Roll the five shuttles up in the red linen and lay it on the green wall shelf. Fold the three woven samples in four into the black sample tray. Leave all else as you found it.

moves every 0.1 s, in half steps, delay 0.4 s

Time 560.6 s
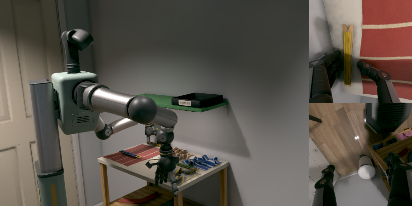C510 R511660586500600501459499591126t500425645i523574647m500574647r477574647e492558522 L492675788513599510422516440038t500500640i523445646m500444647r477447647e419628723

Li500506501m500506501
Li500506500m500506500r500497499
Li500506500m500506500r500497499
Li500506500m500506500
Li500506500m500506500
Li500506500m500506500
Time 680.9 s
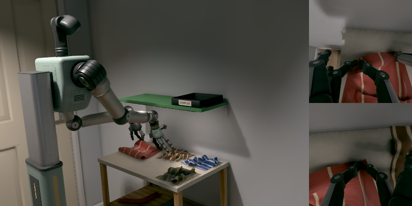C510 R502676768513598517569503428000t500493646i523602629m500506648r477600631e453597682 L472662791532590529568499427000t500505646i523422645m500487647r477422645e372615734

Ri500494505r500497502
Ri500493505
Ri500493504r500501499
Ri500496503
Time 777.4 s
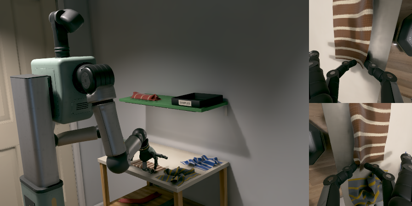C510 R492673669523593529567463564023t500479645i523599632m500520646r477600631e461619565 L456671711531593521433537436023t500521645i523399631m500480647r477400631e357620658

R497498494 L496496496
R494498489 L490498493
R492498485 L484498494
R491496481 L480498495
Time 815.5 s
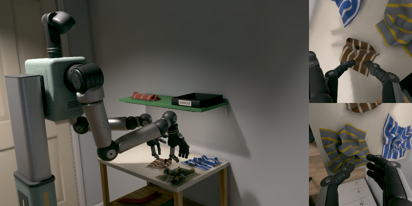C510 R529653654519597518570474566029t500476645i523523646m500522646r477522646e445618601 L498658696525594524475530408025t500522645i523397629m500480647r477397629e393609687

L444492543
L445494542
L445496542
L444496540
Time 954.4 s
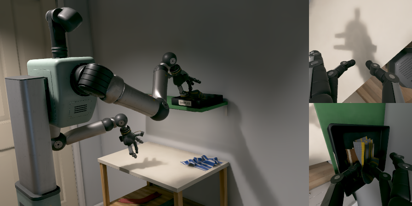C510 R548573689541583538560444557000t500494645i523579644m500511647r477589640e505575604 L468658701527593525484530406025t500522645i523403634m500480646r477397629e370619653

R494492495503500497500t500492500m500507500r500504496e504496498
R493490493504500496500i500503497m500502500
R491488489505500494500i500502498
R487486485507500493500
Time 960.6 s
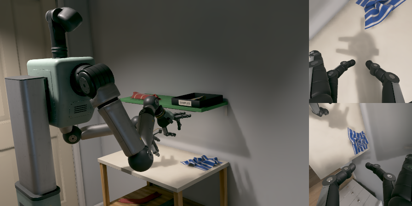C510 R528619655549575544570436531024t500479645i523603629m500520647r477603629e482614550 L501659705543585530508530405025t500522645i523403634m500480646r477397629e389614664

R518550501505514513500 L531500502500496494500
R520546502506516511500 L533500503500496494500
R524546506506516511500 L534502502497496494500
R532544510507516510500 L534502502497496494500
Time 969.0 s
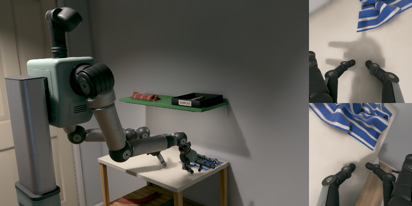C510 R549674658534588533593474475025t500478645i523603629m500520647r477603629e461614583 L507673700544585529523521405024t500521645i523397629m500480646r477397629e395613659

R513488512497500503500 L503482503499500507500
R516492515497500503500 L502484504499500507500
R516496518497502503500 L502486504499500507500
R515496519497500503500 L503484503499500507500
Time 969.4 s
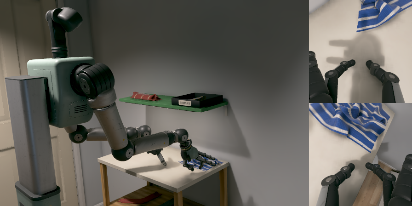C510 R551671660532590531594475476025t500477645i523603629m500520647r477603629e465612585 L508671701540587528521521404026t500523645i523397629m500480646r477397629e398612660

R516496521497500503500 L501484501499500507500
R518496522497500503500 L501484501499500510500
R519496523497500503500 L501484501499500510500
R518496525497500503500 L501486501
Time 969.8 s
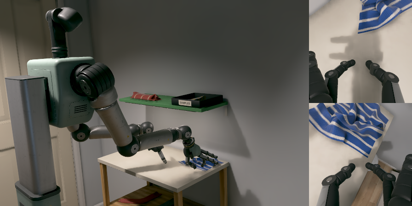C510 R555670664530591529594476476025t500478645i523603629m500520647r477603629e471609589 L509668702535590527520521404025t500522645i523397629m500480646r477397629e401611661

R518496525497500503500 L501490501499500504500
R515496522497500503500 L501490501499502504500
R516496521497500503500 L499492501
R515496519497500503500
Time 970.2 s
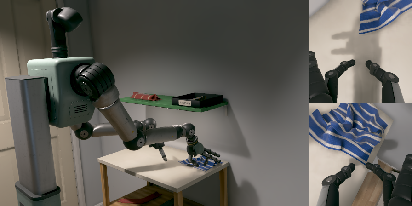C510 R559670670528592526595478476025t500478645i523603629m500520647r477603629e478603595 L509666702529592526519522404025t500522645i523397629m500480646r477397629e405609662

R513498518
R512506517
R509514514
R506516508500500500500
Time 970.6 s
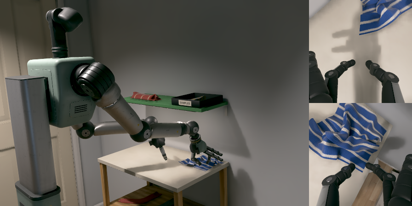C510 R563670675525594524595480477025t500478645i523603629m500520647r477603629e484596601 L509664702528593526517521404025t500522645i523397629m500480646r477397629e406608662

R501514501
R499510499
R497506497
R496502496
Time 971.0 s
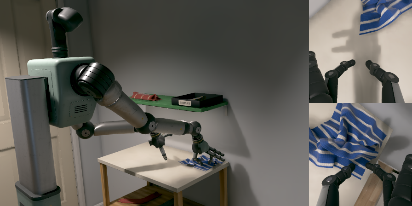C510 R566673679525594524595480477025t500478645i523603629m500520647r477603629e490588606 L509664702528593526517521404025t500522645i523397629m500480646r477397629e406608662

Rt500501500
hold
hold
hold
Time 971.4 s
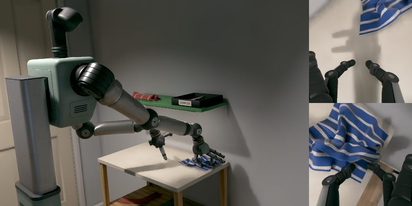C510 R566675679525594524595480477024t500478645i523603629m500520647r477603629e492586606 L509664702528593526517521404025t500522645i523397629m500480646r477397629e406608662

Rt500499500
R497500494 L501500499
hold
Rt500499500
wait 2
R494500492 L499498499
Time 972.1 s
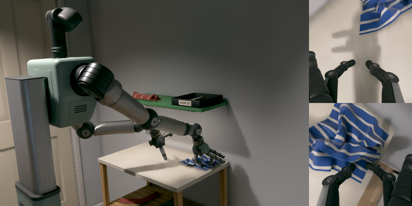C510 R566675679525594524595481477024t500479645i523603629m500520647r477603629e492586606 L510665702528593526517521404025t500522645i523397629m500480646r477397629e406608662

R493500490497500500500
R487500488
R484500485499500501500
R484500485497500503500
R485498484t500498501
R485498486499500501500
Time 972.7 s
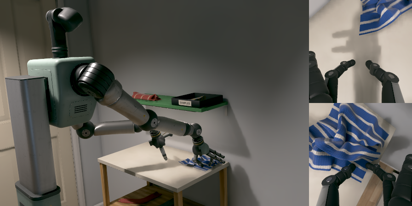C510 R566675678525594523595481477023t500479645i523603629m500520647r477603629e491588606 L510665702528593526517521404025t500522645i523397629m500480646r477397629e406608662

R488500489t500498501
R491500492
R493500493497500500500t500497501
hold
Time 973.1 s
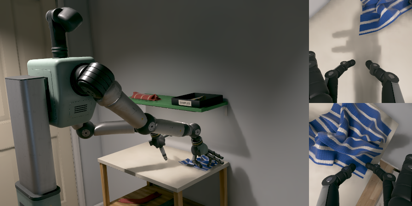C510 R563675675523595522596482477023t500479644i523603629m500520647r477603629e487592603 L510665702528593526517521404025t500522645i523397629m500480646r477397629e406608662

hold
R498496496t500495501m500501500
R498492496501500499500t500491501m500505500
R500488497503500497500t500487500m500508500
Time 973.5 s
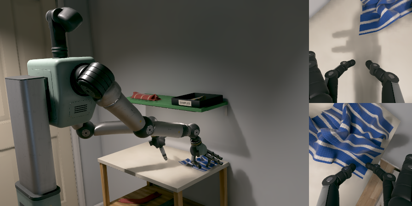C510 R562675674523595521596482477023t500479645i523603629m500520647r477603629e486593603 L510665702528593526517521404025t500522645i523397629m500480646r477397629e406608662

R500486500503500497500t500488500m500511500
R503486500503500497500t500490500m500511500
R503488500t500491500m500512500
R506492500501500499500t500490500m500512500
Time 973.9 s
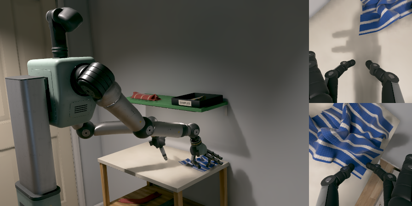C510 R562674674524595522596481477034t500472645i523603629m500524647r477603629e485595602 L510665702528593526517521404025t500522645i523397629m500480646r477397629e406608662

R508492500
R510494498
R511494497
R513496498
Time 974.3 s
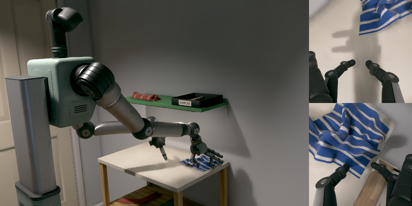C510 R563673674525594523595480477059t500461645i523603629m500538647r477603629e485595602 L510665702528593526517521404025t500522645i523397629m500480646r477397629e406608662

R514494499
R511494500
R510496498
R508496497
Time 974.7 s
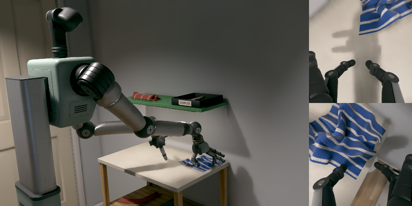C510 R566672674525594523595480477068t500456645i523603629m500542647r477603629e488593602 L510665702528593526517521404025t500522645i523397629m500480646r477397629e406608662

R504498496
R500500497
R499500499
R497502497
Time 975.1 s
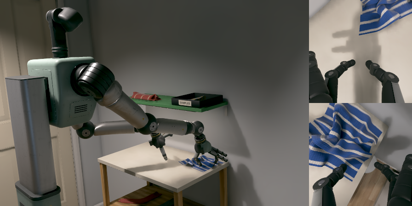C510 R569672675525594523595480477068t500456645i523603629m500542647r477603629e491590603 L510665702528593526517521404025t500522645i523397629m500480646r477397629e406608662

R497504497
R497506497
R497504497
R497504497
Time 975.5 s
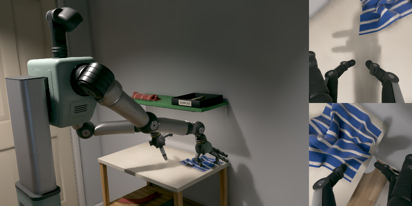C510 R570672675525594523595480477068t500456645i523603629m500542647r477603629e491589604 L510665702528593526517521404025t500522645i523397629m500480646r477397629e406608662

hold
Rt500499500
hold
hold
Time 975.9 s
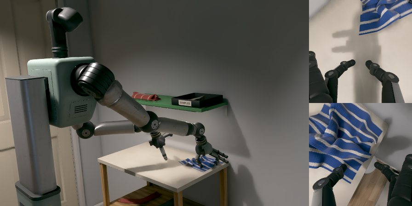C510 R570674675525594523595480477068t500456645i523603629m500542647r477603629e492588604 L510665702528593526517521404025t500522645i523397629m500480646r477397629e406608662

R493500496
R491500495
R487500491t500498500
R485500486
R485500486t500498499
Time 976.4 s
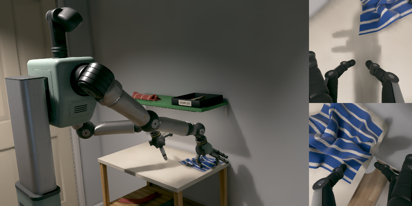C510 R570674675525594524595481477068t500456645i523603629m500542647r477603629e492588604 L510665702528593526517521404025t500522645i523397629m500480646r477397629e406608662

R484500488t500498499
R484500488
R487500488t500498500
R488498489t500498500
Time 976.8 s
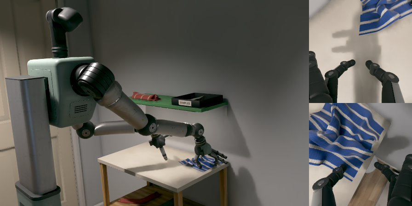C510 R568674673525594524595481477069t500456645i523603629m500542647r477603629e489592602 L510665702528593526517521404025t500522645i523397629m500480646r477397629e406608662

R488498492
R491500495
R494500495
Rt500499501
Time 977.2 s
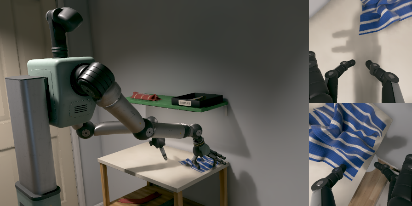C510 R565674671525594523595481477070t500455644i523603629m500542647r477603629e485596600 L510665702528593526517521404025t500522645i523397629m500480646r477397629e406608662

hold
hold
R497498497
hold
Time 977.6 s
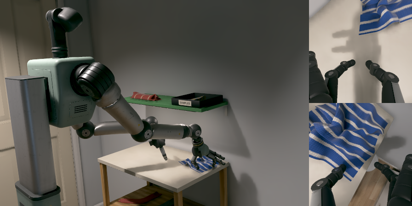C510 R564674670525594524595481477070t500455645i523603629m500542647r477603629e484598599 L510665702528593526517521404025t500522645i523397629m500480646r477397629e406608662

R494498497
R491498495
R488498489
R484498485
R482498484
R483498486
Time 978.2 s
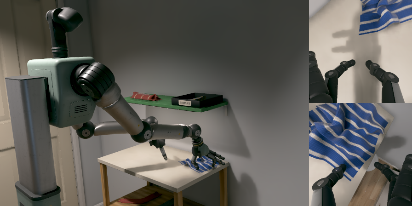C510 R564674669525594523595481477070t500455645i523603629m500542647r477603629e483598598 L510665702528593526517521404025t500522645i523397629m500480646r477397629e406608662

R485498489
R490498490t500500499e497508489
R491500492
R493498493t500501500
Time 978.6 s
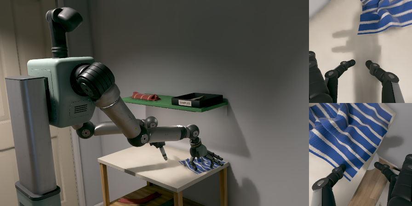C510 R561674666525594523595480477070t500455645i523603629m500542647r477603629e479602595 L510665702528593526517521404025t500522645i523397629m500480646r477397629e406608662

hold
R499498499
hold
hold
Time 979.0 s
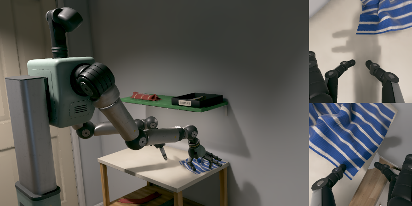C510 R559674665525594523595480477069t500455645i523603629m500542647r477603629e478605593 L510665702528593526517521404025t500522645i523397629m500480646r477397629e406608662

R500494500 L504498498499498499500t500501499m500499500
R501488499 L511498497497498497500t500505499m500495500
R503484500 L520498496496500496500t500508500m500492500
R503484500 L524498495494500495500t500508500
R506486503 L527498498494500492500
R510490504 L528500496493500490500m500498500
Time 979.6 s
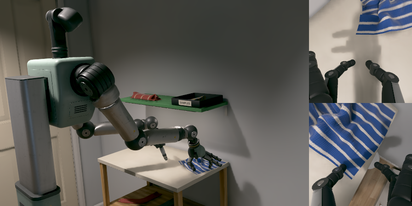C510 R559673665525594523595480477069t500455645i523603629m500542647r477603629e478604593 L511665702528593525518520404026t500522645i523397629m500479646r477397629e408607662

R513494504 L528502496493498490500
R514496505 L528500496493498490500
R517496505 L527500498494498492500
R519496504 L527502498493500493500
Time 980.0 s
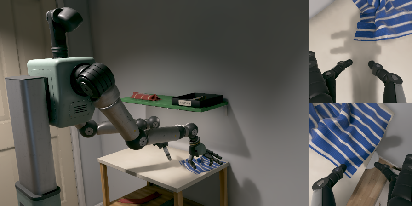C510 R560671665525594523595480477069t500455645i523603629m500542647r477603629e479603594 L517665702533592521519515403040t500530645i523397629m500472647r477397629e412605660

R519496504 L525502499491500492500
R521496506 L525502499493498490500
R520498508 L524504501493498490500
R517496508 L524504501494500492500
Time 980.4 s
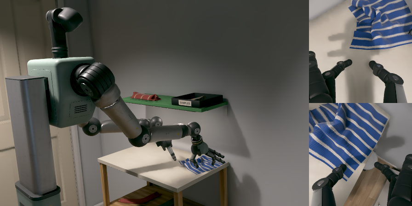C510 R564670667525594523595480477069t500455645i523603629m500542647r477603629e483600596 L523666701538591516521508403042t500531645i523397629m500471647r477397629e418602659

R513496507 L523506499496500493500
R510498507 L523508499
R507502507 L520510499499500499500
R504504504 L514510499
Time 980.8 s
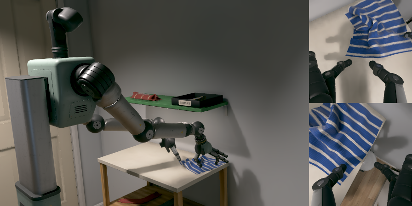C510 R569670668525594523595480477069t500455645i523603629m500542647r477603629e488596599 L530667701544589511522501403042t500531645i523397629m500471647r477397629e423598659

R501506501 L507508501
R500502500 L503504500
R499498499
R497498497
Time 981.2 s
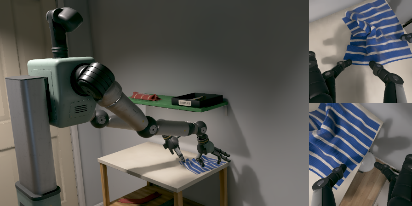C510 R572671670525594523595480477069t500455645i523603629m500542647r477603629e491592601 L535669701546588509522499402042t500531645i523397629m500471647r477397629e429592662

hold
hold
L496498499
hold
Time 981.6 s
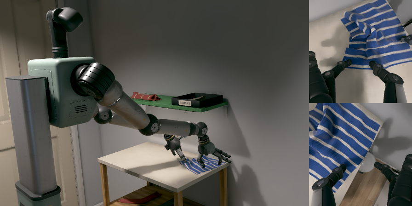C510 R573672671525594523595480477069t500455645i523603629m500542647r477603629e492591601 L537671701546588509522499402042t500531645i523397629m500471647r477397629e430590663

L496496499
R496496499
hold
hold
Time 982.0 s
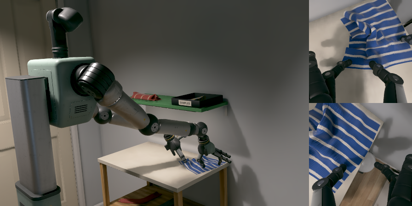C510 R573672671525594523595480477069t500455645i523603629m500542647r477603629e492591601 L537671701546588509522499402042t500531645i523397629m500471647r477397629e430589663

hold
R496498499 L496500499
R496500499 L494504497
R497500497 L494506497
R497502497 L491508497
R497502497 L491508497
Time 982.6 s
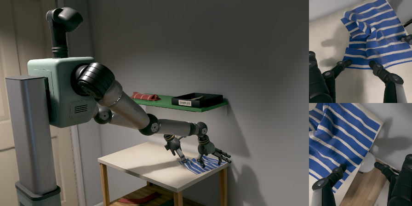C510 R573672671525594523595480477069t500455645i523603629m500542647r477603629e492591601 L537671701546588509522499402042t500531645i523397629m500471647r477397629e431589663

R496502499 L491508497
L494504497
R497498497 L494502497
hold
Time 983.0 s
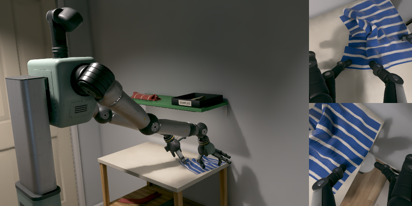C510 R573673671525594523595480477069t500455645i523603629m500542647r477603629e493590601 L536674701546588509522499402042t500531645i523397629m500471647r477397629e431589663

hold
Lm500499501
hold
Lt500498500m500501501
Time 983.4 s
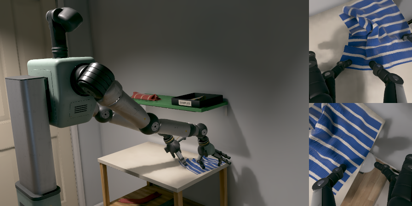C510 R572674671525594523595480477069t500455645i523603629m500542647r477603629e493590602 L536674701546588509522499402042t500531645i523397629m500472646r477397629e432588664

Lt500495500m500504500
Lm500505500
Lt500495500
Lt500495500m500505500
Lt500495500m500505500
Lt500495500
Lt500495500m500505500
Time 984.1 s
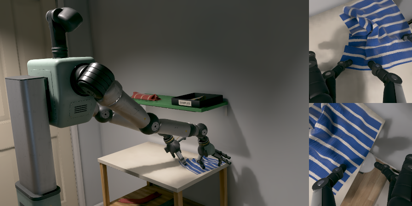C510 R572674671525594523595480477069t500455645i523603629m500542647r477603629e493590602 L536674701546588510522499402035t500527645i523397629m500474646r477397629e432588664

Lt500495500m500505500
Lt500495500
Lt500495500m500505500
Lt500494500m500505500
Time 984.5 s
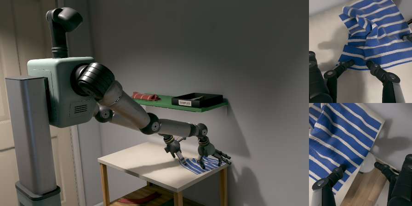C510 R573674671525594523595480477069t500455645i523603629m500542647r477603629e493590602 L536674701546588509522499402027t500523645i523397629m500479646r477397629e432588664

hold
Lt500494499m500505500
Lt500494499m500505500
Lt500494499m500505500
